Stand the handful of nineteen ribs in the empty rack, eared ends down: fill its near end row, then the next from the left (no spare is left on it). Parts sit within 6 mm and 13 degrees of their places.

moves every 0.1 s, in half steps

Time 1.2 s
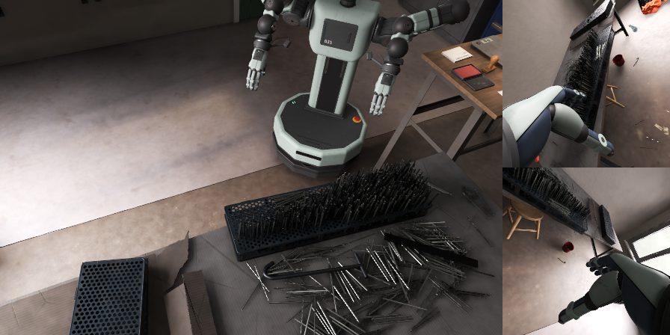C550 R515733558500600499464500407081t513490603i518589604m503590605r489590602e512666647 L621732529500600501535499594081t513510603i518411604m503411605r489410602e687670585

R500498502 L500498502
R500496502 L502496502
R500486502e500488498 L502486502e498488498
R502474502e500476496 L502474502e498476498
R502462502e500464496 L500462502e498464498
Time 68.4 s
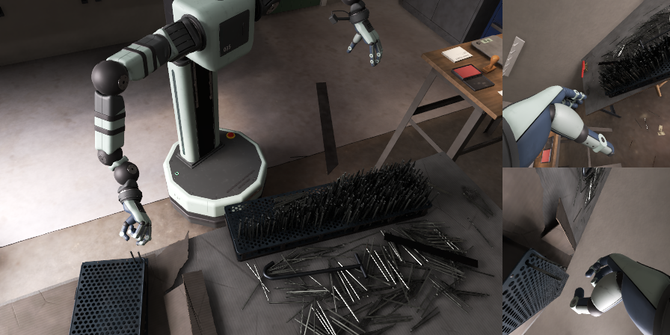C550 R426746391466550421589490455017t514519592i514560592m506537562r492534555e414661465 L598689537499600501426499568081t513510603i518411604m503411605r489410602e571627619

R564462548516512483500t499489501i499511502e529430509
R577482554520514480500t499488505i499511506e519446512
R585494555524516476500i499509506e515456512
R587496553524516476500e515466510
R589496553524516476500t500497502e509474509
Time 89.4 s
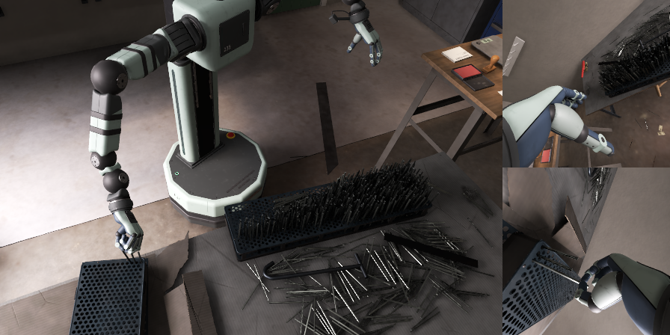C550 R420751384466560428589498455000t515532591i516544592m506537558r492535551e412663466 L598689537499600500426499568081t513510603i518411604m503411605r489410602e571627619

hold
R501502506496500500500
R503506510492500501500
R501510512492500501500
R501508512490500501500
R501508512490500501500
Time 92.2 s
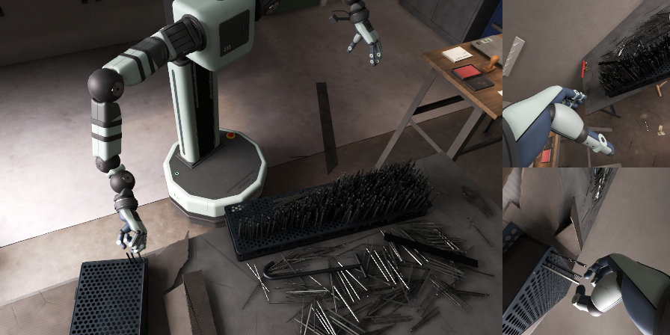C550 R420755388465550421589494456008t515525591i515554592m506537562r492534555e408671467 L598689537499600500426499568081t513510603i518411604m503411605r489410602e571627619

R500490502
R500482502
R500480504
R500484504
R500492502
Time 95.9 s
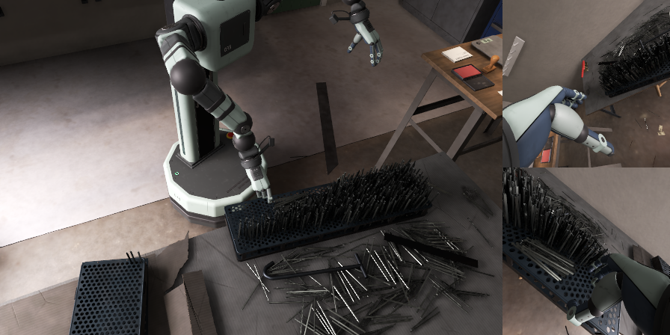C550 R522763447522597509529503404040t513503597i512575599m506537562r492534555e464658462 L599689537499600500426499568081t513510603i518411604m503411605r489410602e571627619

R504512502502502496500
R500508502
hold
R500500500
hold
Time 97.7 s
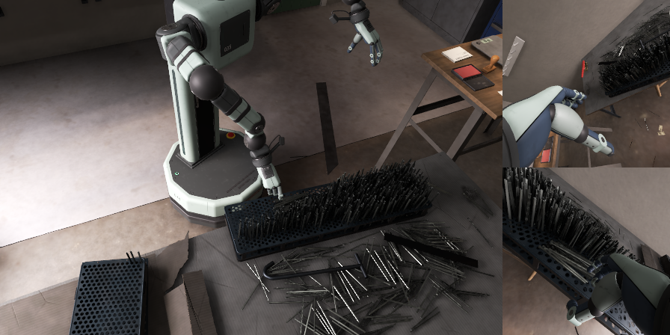C550 R533769457524597511529503404040t513503597i512575599m506537562r492534555e476664464 L599689537499600500426499568081t513510603i518411604m503411605r489410602e571627619

R536514538e541526516
R520514522
R505514509
hold
R498502500
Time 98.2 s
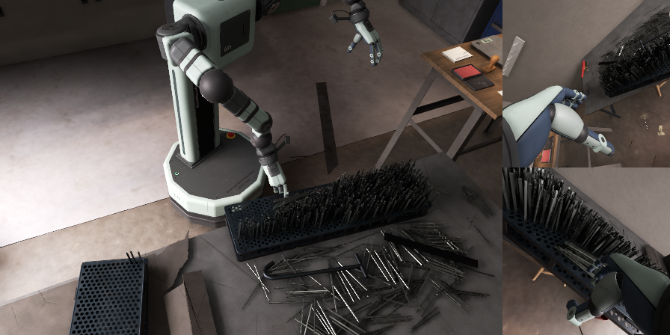C550 R537772461524596511529503404040t513503597i512575599m506537562r492534555e482668467 L599689537499600500426499568081t513510603i518411604m503411605r489410602e571626619

hold
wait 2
R500504502
R500508504
R498508504
R494506501
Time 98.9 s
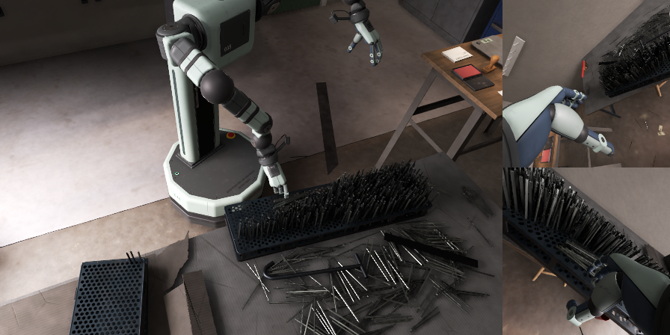C550 R537773461524596510529503404040t513503597i513576598m506537562r492534555e482669467 L599689537499600500426499568081t513510603i518411604m503411605r489410602e571626619

R490506499
R486504499
R480504498
R474504497502502500500
R470504497
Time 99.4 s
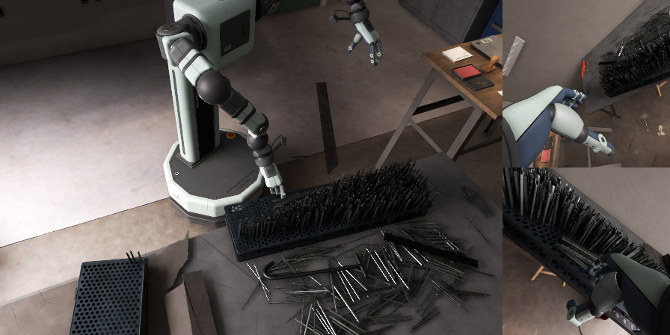C550 R533774460525596510528502404040t513503597i513575598m506537562r492534555e480669466 L599689537499600500426499568081t513510603i518411604m503411605r489410602e571627619

R468504497502504502500
R468504497
R470502497502504500500
R478494498
R482490498t500502498i500498498
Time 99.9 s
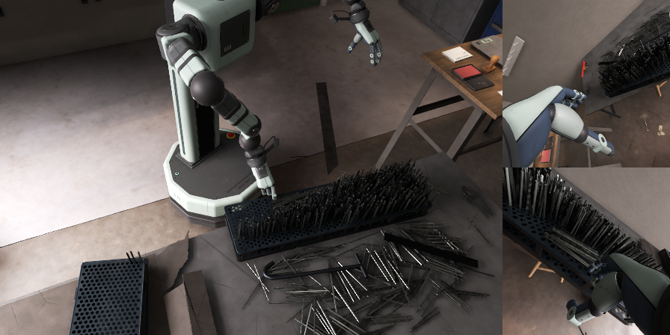C550 R527774459525596510526503403040t513503597i513575599m506537562r492534555e476668464 L599689537499600500426499568081t513510603i518411604m503411605r489410602e571627619

R486484497t500505494i500495494
R488482495t500509493i500492493
R487488487501504494500t501510495i501491495
R482498480501506490500t501511498i501490498
R476504474499506488500t501511499i501490499
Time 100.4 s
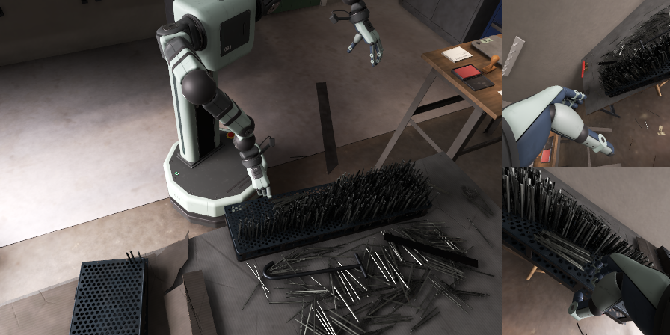C550 R523771456529595509523503403022t514516591i513563592m506537562r492534555e470666462 L599689537499600500426499568081t513510603i518411604m503411605r489410602e571627619

R477506472499506486500t501510500i501489500
R479506472499506486500i501494500
R481506472501506486500i501495500
R484504478501504490500t500504500i500496500
R487502485501502492500t499497499i500497499
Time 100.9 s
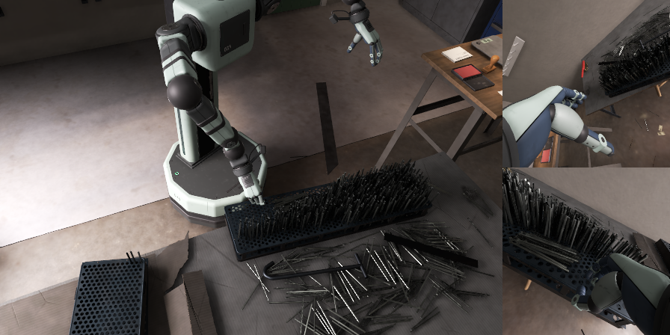C550 R519773449539592508519501402007t514525591i515553592m506537562r492534555e461668459 L599689537499600500426499568081t513510603i518411604m503411605r489410602e571627619

R493502491501502494500t500502498i501492497m500500499r500500499
R495502493500502496500t500499500i500499500m500500501r500500501
R496500496t501503500
Rt501501500i500500501m500500501r500500501
Rt501508497i501493497m500500498r500500498
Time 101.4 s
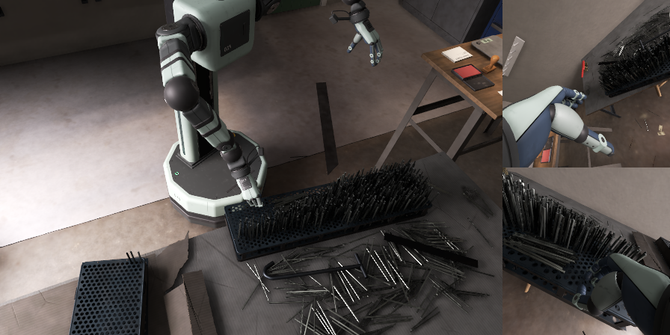C550 R518773447541591508518500402005t515526590i515550591m506537563r492534556e459669458 L599689537499600500426499568081t513510603i518411604m503411605r489410602e571627619

Rt500501500i500501500m499500500r500500499
hold
Ri499505502m500500501r500500501
hold
hold
R503498506500498502500t500496500i500504500
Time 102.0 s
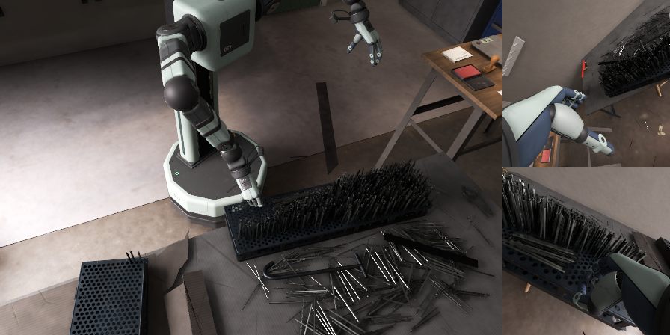C550 R518773447541591508518500402005t515527590i515552591m505537562r492534555e459669458 L599689537499600500426499568081t513510603i518411604m503411605r489410602e571627619

R507496509500496504500t499493501i499507500
R509494511499496506500t499490500i499510500
R509494511499496506500t499489500i499511500
R509496511499496506500t498489501i499512500
R509496511499496506500t499488504i499512504
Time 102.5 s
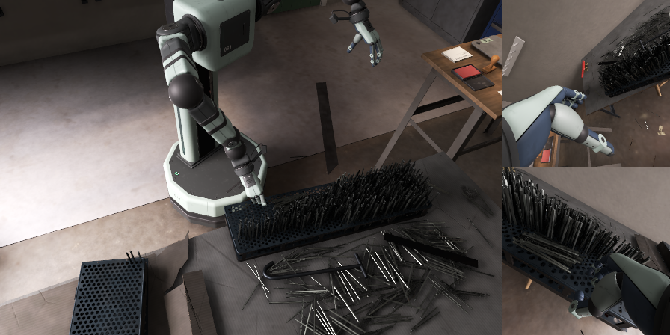C550 R520773450537593509522501402024t513514591i514565592m505537562r492534556e463667459 L599689537499600500426499568081t513510603i518411604m503411605r489410602e571626619

R509494511499496506500t499490506i499510507
R511494511499496506500i499507506
R511496511499496506500t500496503
R509496509499496506500t500498502
R509494509499496506500
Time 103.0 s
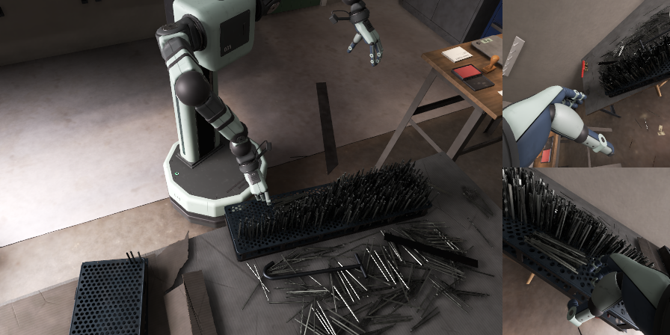C550 R523772452531594510525502403040t512504597i512576598m505537562r492534556e467666461 L599689537499600500426499568081t513510603i518411604m503411605r489410602e571626619

R509494511500496504500
R509496511499496506500
R509496511499494506500
R511496509499494506500
R509496509499496506500
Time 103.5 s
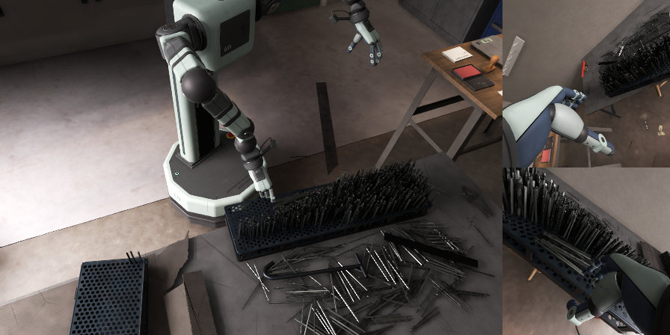C550 R526771455526596511529503404040t513503598i512576598m505537562r492534556e471665462 L599689537499600500426499568081t513510603i518411604m503411605r489410602e571626619

R507502509
R503508506500498502500
R500508504
hold
hold
hold
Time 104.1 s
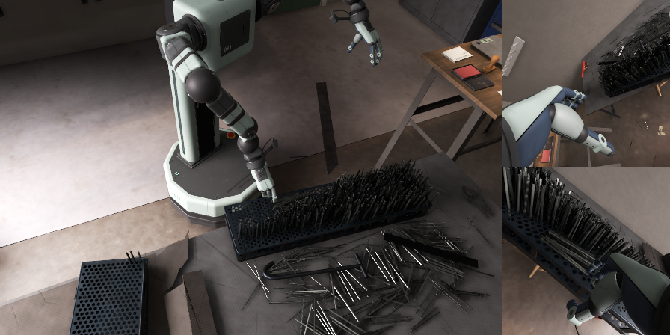C550 R527772456524596511530504405040t513503598i512576598m505537562r492534556e473665463 L599689537499600500426499568081t513510603i518411604m503411605r489410602e571626619

hold
R500504502
R500510502
R500510504500502500500
R500506504
R497504506500504500500
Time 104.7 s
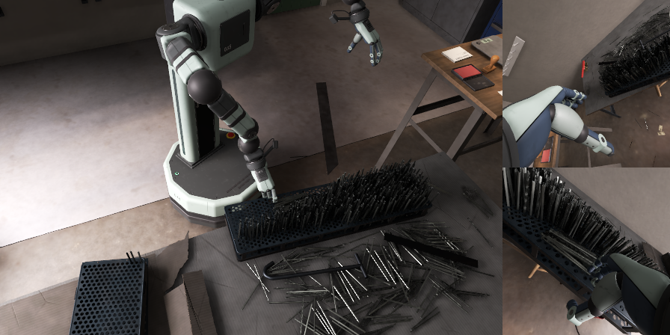C550 R527774456524596511530503405040t513503598i512576598m505537562r492534556e474667463 L599689537499600500426499568081t513510603i518411604m503411605r489410602e571626619

R497504506
R499504508502504502500e504510500
R499504508502504502500
R497504510502506500500
R497504512502508500500i500498501
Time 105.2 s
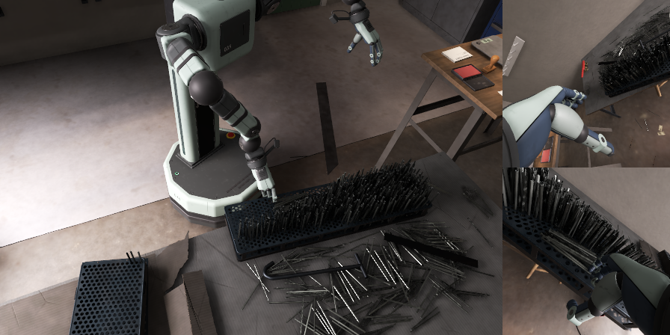C550 R527774457525596509526503403041t513503598i512577598m505537562r492534556e475668464 L599689537499600500426499568081t513510603i518411604m503411605r489410602e571627619

R497504514502510500500i500497501
R498504516502510500500
R498502516502510502500
R499500514502510502500t500501498
R497494506t500504494i500499500
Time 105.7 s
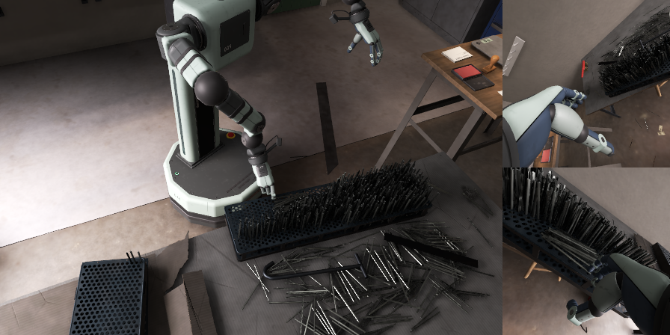C550 R527774460525597507517503401040t513504598i513576599m505537562r492534556e479669465 L599689537499600500426499568081t513510603i518411604m503411605r489410602e571627619

R496488500t500508493
R491486493500502496500t501510495
R487488491499502494500t501511497
R487494489499504492500t501510499
R491500487499504492500t501511499
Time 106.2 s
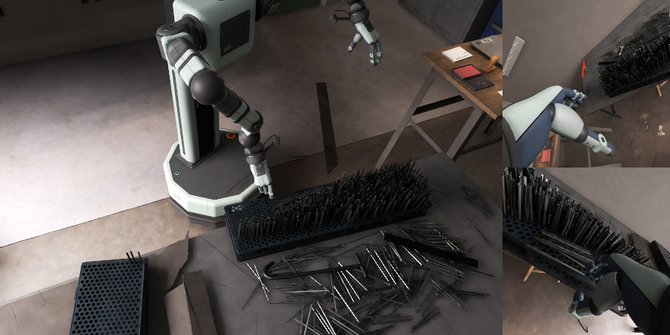C550 R526771458529596507515502401027t513517591i513576599m505537562r492534556e476668464 L599689537499600500426499568081t513510603i518411604m503411605r489410602e571627619

R491504487501504492500t501508500
R491502487499504492500
R491502487499504490500
R489502487499504490500
R489504487501504490500
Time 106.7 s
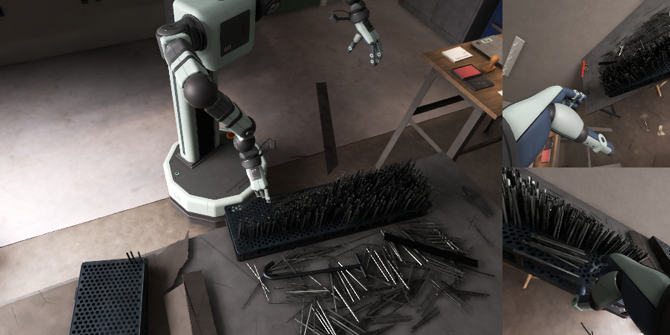C550 R524772455536593505511501401019t514525591i513576599m506537562r492534556e471669462 L599689537499600500426499568081t513510603i518411604m503411605r489410602e571627619

R491502487499504490500
R491502489499504492500t500501500
R493502491501504494500t500502500
R496502496500502496500t500499500i500499500
Rt499496499i500492500m500500499r500500499
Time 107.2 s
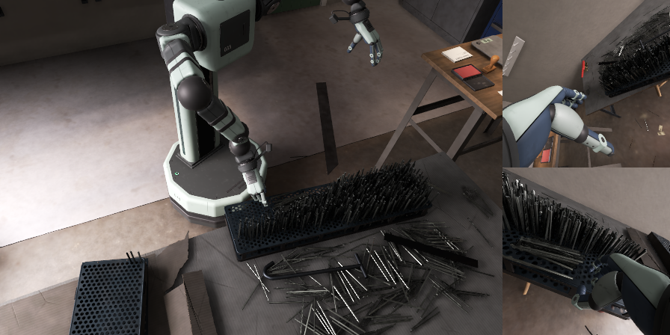C550 R522773452542591504508500400018t514526591i513575598m506537562r492534556e468670460 L599689537499600500426499568081t513510603i518411604m503411605r489410602e571627619

Rt499491500i500499499m499500500r500499500
Rt500496500i500497494r500499500
Rt501502500i501496493m500500501r500500501
Rt501507500i501492494r500501500
Ri501490498
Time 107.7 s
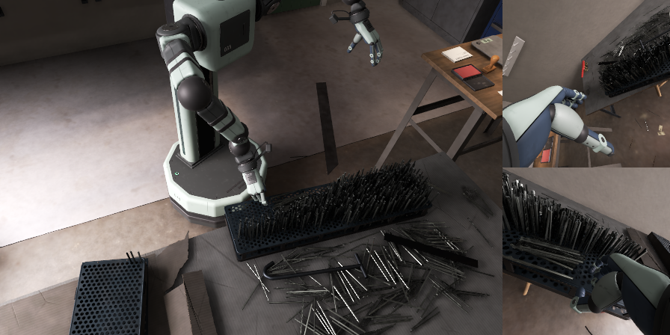C550 R522773452542591503508500400017t514523590i513567592m505537563r492533556e468670460 L599689537499600500426499568081t513510603i518411604m503411605r489410602e571627619

Ri501490500
Rt500502500i501489500
Rt500499500i501495499
Rt500502497i501492496m500500498r500500498
Rt500494500i500499500m500500499r500499500
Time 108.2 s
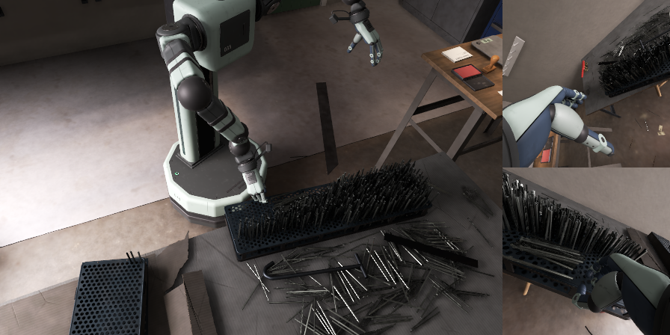C550 R522773452542591503508500400007t515527590i515555591m505537563r492534555e468670460 L599689537499600500426499568081t513510603i518411604m503411605r489410602e571627619

Rt500498500i500497501
Rt500499501i500500502m500500501r500500501
Rt501507498i501494498m500500499r500501499
Rt500500501i500499500m500500501r500501500
R500498500500498500500t500500501
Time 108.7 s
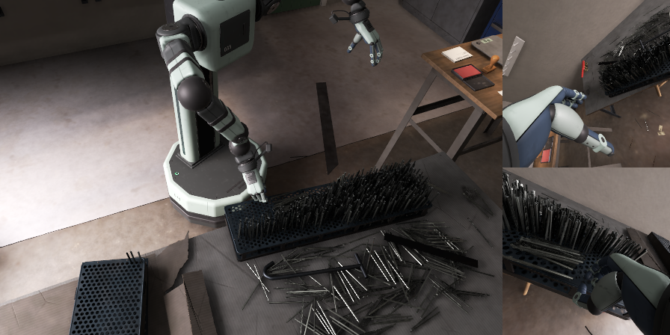C550 R522773452542591503508500400003t515528589i515550590m505537561r492534555e468670460 L599689537499600500426499568081t513510603i518411604m503411605r489410602e571627619

R504500500500494500500t500503499i500497499m500500499r500500499
R510500501500490500500t500500501i500501500m500500501r500500501
R512500501500490498500
R512500501500490498500t500499501i500502501m500500501
R512502501500488500500t500499500
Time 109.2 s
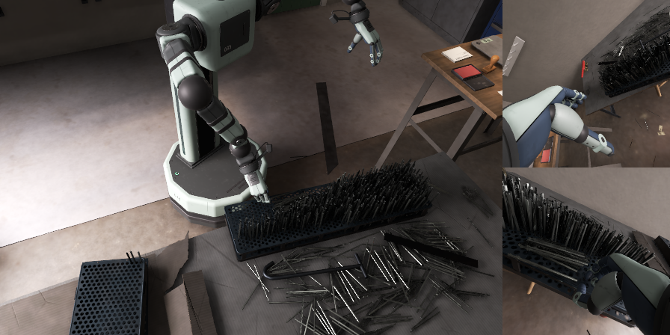C550 R525774452542590507515500401004t515527591i515552591m505536563r492534556e468669461 L599689537499600500426499568081t513510603i518411604m503411605r489410602e571627619

R512502501500488500500i500500501
R512502501500488500500
R512502501500490500500
R512502501500490500500
R508506503500490500500
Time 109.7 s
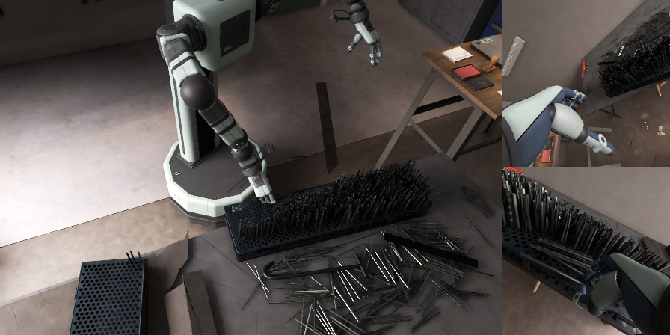C550 R528775452541591511525500403005t515527590i515552592m505537563r492534556e470669461 L599689537499600500426499568081t513510603i518411604m503411605r489410602e571627619

R506508503
R504508502
hold
hold
Ri500499500
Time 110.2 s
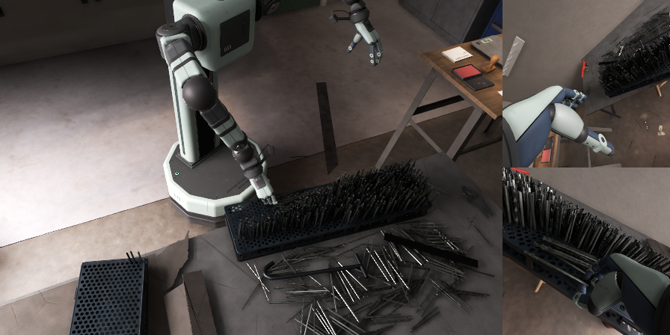C550 R529776452541591512528500404004t515527590i515551592m505537563r492534556e471670461 L599689537499600500426499568081t513510603i518411604m503411605r489410602e571627619

Rt500504500i500496500
Rt500505500i500495500
hold
Rt500503500i501495500
Rt500503500i501495500
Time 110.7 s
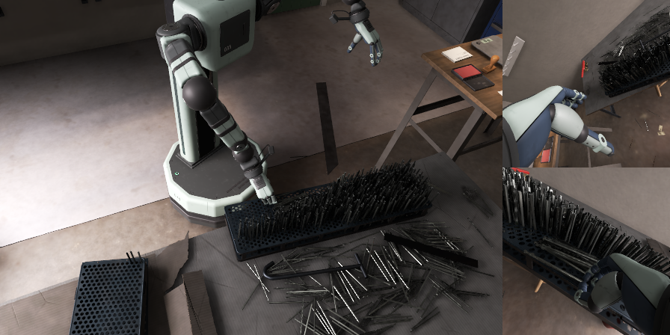C550 R529776452541591512528500404000t515531590i516546592m505536562r492534556e471671461 L599689537499600500426499568081t513510603i518411604m503411605r489410602e571627619

Rt500503500
Rt500499500i500499500
Rt500502498i500497498m500500499r500500499
Rm500500497r500500497
Rt500504498i500496498
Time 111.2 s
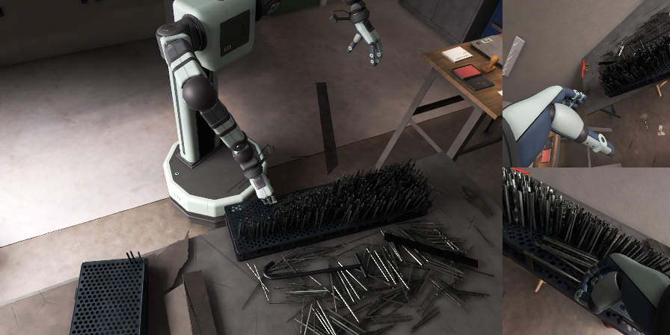C550 R529776452541591512528500404000t515531591i516544592m506537561r492534555e471671461 L599689537499600500426499568081t513510603i518411604m503411605r489410602e571627619

Rm500500497
Rm500500497r500500498
Rr500500498
Rt501504498m500500497r500500498
hold
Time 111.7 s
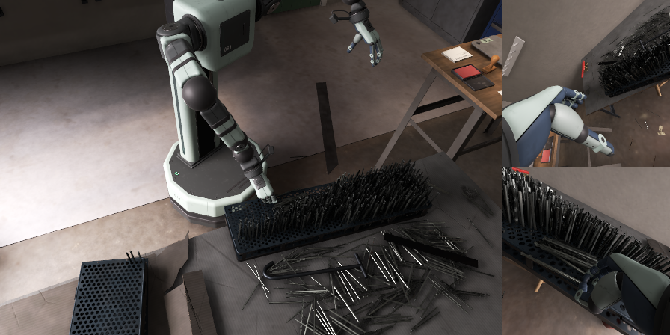C550 R529776452541591512528500404000t514531591i516544592m506537557r492534551e471671461 L599689537499600500426499568081t513510603i518411604m503411605r489410602e571627619

R500494502498500504500r500501498
R500486502495500512500
R504476500490496519500
R506468497486492525500
R511464495481488526500
